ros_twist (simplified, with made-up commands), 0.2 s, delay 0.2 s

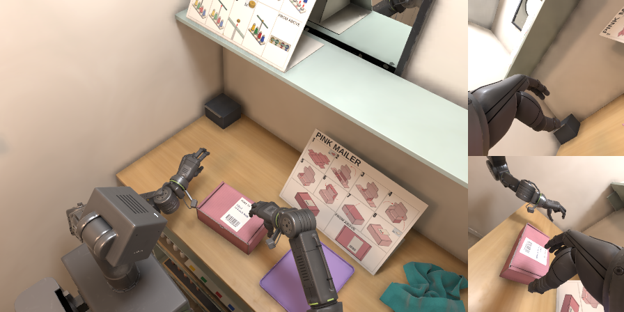R 458 -15 1041, 1 14 -99, 6 99 14, 69, tips 12 -2 104, 18 80 105, 3 80 106, -11 81 102, -23 79 90. L 487 310 1017, 80 33 -50, -49 -12 -86, 49, tips 13 -9 105, 20 -70 105, 5 -70 106, -9 -34 55, -18 -33 50. Base. Camera 21 -404 2052, 42 49 -77, 76 -65 0

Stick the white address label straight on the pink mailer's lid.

right_twist: {linear: {x: 0.017, y: -0.088, z: 0.025}, angular: {x: 0.00, y: 0.00, z: 0.00}}
right_gripper: {position: 0.070}
right_thumb: {thumb_x: 0.000, thumb_y: 0.000, thumb_z: 0.000}
right_index: {index_x: 0.000, index_y: 0.000, index_z: 0.000}
right_middle: {middle_x: 0.000, middle_y: 0.000, middle_z: 0.000}
right_ring: {ring_x: 0.000, ring_y: 0.000, ring_z: 0.000}
right_little: {little_x: 0.000, little_y: 0.000, little_z: 0.000}
left_twist: {linear: {x: 0.031, y: 0.097, z: 0.045}, angular: {x: 0.00, y: 0.00, z: 0.00}}
left_gripper: {position: 0.050}
left_thumb: {thumb_x: 0.000, thumb_y: 0.000, thumb_z: 0.000}
left_index: {index_x: 0.000, index_y: 0.000, index_z: 0.000}
left_middle: {middle_x: 0.000, middle_y: 0.000, middle_z: 0.000}
left_ring: {ring_x: 0.000, ring_y: 0.000, ring_z: 0.000}
left_little: {little_x: 0.000, little_y: 0.000, little_z: 0.000}
cmd_vel: {linear: {x: 0.000, y: 0.000}, angular: {z: 0.00}}
